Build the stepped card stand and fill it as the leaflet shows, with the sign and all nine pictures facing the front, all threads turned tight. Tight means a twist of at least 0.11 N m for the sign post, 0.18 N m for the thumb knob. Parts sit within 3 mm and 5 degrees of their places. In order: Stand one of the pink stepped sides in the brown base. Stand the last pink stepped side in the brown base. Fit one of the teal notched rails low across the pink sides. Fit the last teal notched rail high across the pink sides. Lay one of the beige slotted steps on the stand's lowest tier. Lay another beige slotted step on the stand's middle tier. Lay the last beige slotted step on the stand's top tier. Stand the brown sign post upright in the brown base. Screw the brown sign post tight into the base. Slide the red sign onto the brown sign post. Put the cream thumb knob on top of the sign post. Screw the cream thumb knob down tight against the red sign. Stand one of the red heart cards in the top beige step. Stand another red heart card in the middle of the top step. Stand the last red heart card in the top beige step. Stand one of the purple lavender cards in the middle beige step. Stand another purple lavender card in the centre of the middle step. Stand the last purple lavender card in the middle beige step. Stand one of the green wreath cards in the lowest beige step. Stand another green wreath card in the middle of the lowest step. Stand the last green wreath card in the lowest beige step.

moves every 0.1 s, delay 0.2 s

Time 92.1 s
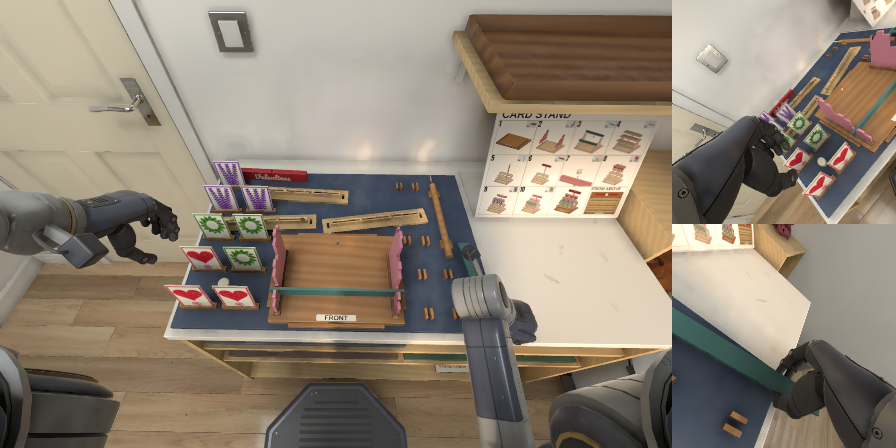C555 R587654299504600500600496502025t515527624i524567625m506567625r490542556l478542551e557624221 L429596313500600500467500405030t515476624i521431625m504431625r488430622l472428609e388598243 E500554

hold
hold
R501500499
Rt503520494r500501499
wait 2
L502498500502500500500t500498500i500501500m500501500r500501500l500501500
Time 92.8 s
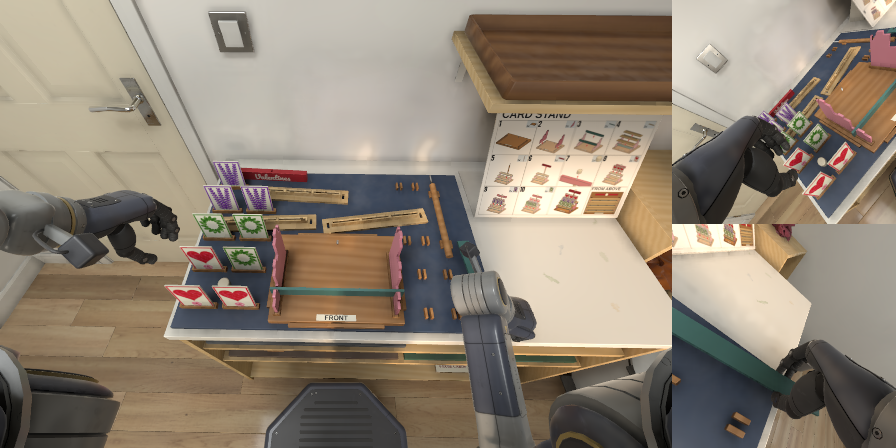C555 R587654300504600500600496502025t515527624i524567625m506567625r490542556l478542551e557624223 L429596313500600500467500405030t515476624i521431625m504431625r488430622l472428609e388598243 E500554

L503497502505500500500t500494499i500503499m500502499
L505496505508501501500t500499500i500501500m500501500
L508495507511502501500
L510494509515502501500
L511493511517501500500m500499500
